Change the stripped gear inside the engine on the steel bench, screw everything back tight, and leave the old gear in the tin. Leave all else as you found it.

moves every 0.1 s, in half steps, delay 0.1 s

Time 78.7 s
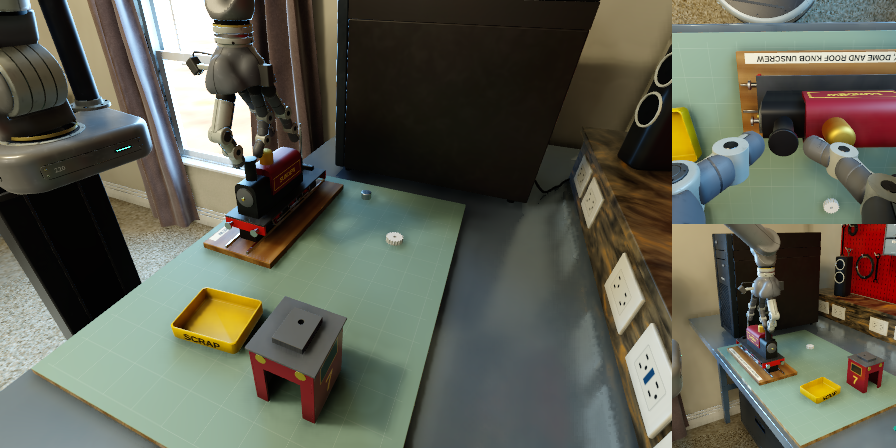C533 R461561406500600500562500578034t500470676i530611667m500527678r470612667e378442421

R500500498500598500500i500510492r500510492
R500500500500598500500i500505496r500506495
R500500500500598500500i500502498
R500500500500596500500i500504496
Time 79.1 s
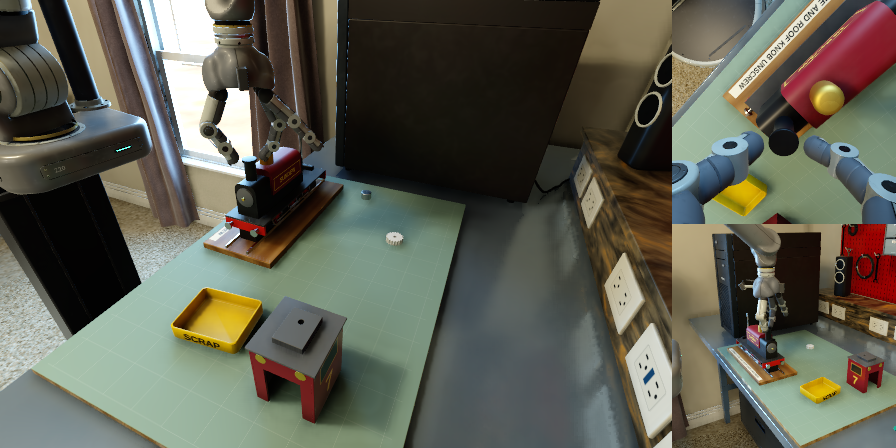C533 R461561406500600500597500523035t500470676i530622660m500528678r470623658e378442422

R500500498500596500500i500503497
R500500500498598500500i500504497
R500500500498598500500
R498500500500598498500i500502498
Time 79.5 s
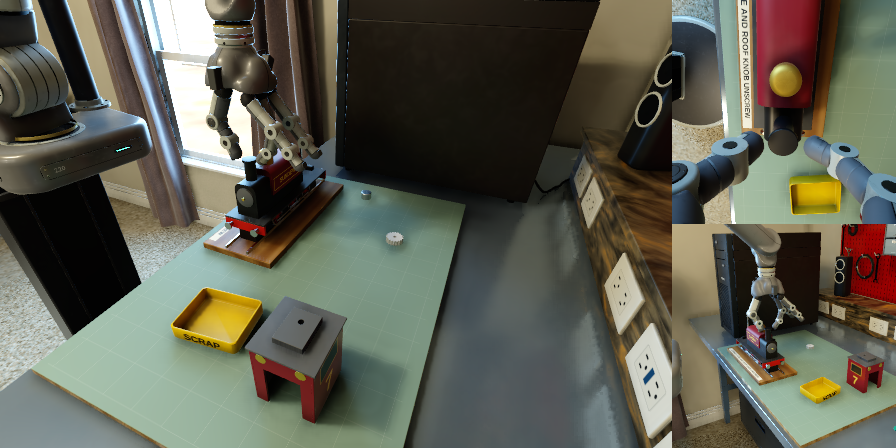C533 R462561406499600500586500450035t500470676i530623659m500528678r470624657e378442423

R498500500500598498500
R498498500500598500500
R500500500500596500500
R500500500500596500500
